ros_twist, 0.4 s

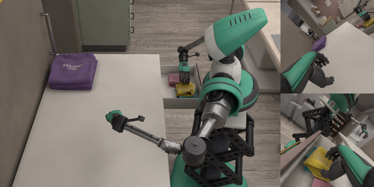R 245 -406 740, -12 33 -93, -25 90 35, 42, tips 15 18 124, 21 75 125, 4 75 125, -12 76 122, -28 78 109. L 505 313 976, 11 -19 -98, -49 84 -22, 47, tips 15 -16 124, 21 -77 125, 4 -78 125, -13 -78 122, -28 -80 109. Base. Camera 134 1310 2139, 19 -72 -67, -97 -26 1

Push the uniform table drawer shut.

right_twist: {linear: {x: 0.007, y: -0.012, z: 0.002}, angular: {x: 0.00, y: 0.00, z: 0.00}}
right_gripper: {position: 0.042}
right_thumb: {thumb_x: 0.000, thumb_y: 0.000, thumb_z: 0.000}
right_index: {index_x: 0.000, index_y: 0.000, index_z: 0.000}
right_middle: {middle_x: 0.000, middle_y: 0.000, middle_z: 0.000}
right_ring: {ring_x: 0.000, ring_y: 0.000, ring_z: 0.000}
right_little: {little_x: 0.000, little_y: 0.000, little_z: 0.000}
left_twist: {linear: {x: 0.000, y: 0.000, z: 0.000}, angular: {x: 0.00, y: 0.00, z: 0.00}}
left_gripper: {position: 0.047}
left_thumb: {thumb_x: 0.000, thumb_y: 0.000, thumb_z: 0.000}
left_index: {index_x: 0.000, index_y: 0.000, index_z: 0.000}
left_middle: {middle_x: 0.000, middle_y: 0.000, middle_z: 0.000}
left_ring: {ring_x: 0.000, ring_y: 0.000, ring_z: 0.000}
left_little: {little_x: 0.000, little_y: 0.000, little_z: 0.000}
cmd_vel: {linear: {x: 0.000, y: 0.000}, angular: {z: 0.000}}
